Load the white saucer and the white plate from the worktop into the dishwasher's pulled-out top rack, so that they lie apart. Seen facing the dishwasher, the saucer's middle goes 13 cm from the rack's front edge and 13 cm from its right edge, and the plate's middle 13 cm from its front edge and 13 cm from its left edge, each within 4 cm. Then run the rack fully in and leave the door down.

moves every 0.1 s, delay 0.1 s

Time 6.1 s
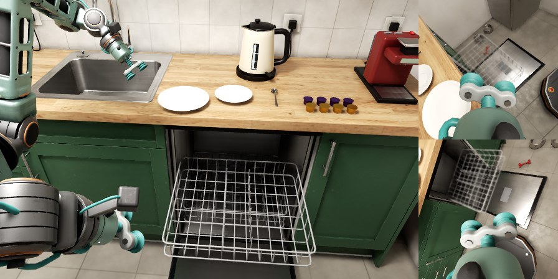C536 R468602326536576553549533419040e416566233 L443603474563568463425541448040e391529436

hold
L502501502506505497500
L507503504514512492500
L514506509524519486500e507503504
L521508514533524482500e506504507
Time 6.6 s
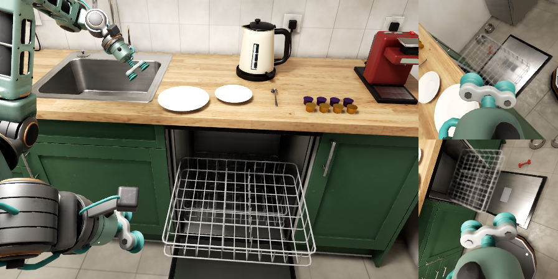C536 R468602326536576553549533419040e416566233 L445604475565568465424554463040e392530437

L526510517539527481500
L528511519544529481500
L529512519546530482500
L529512519548529485500
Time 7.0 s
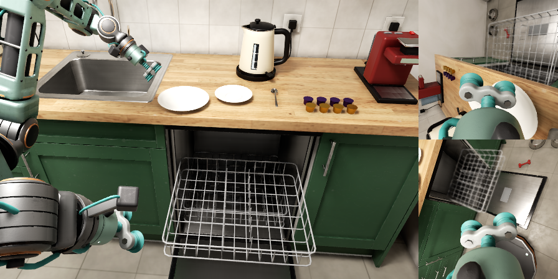C536 R468602326536576553549533419040e416566233 L456609483572566477442575532040e398532439

L529511518549529488500e534513496
L529511518550529490500e535514495
L530511518550529493500e534516494
L530512518551528495500e534517492
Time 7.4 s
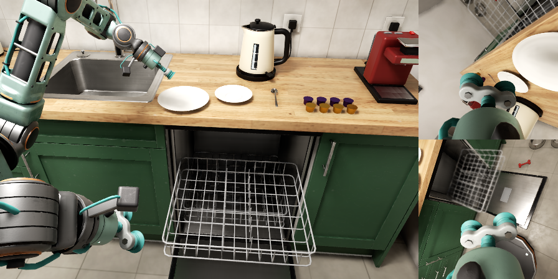C536 R468602326536576553549533419040e416566233 L468614491576564491481534592040e412538439

L529512519551528498500e535519490
L529511518551528501500e535521489
L529512518551528504500e535524487
L529512518551528507500e535527486
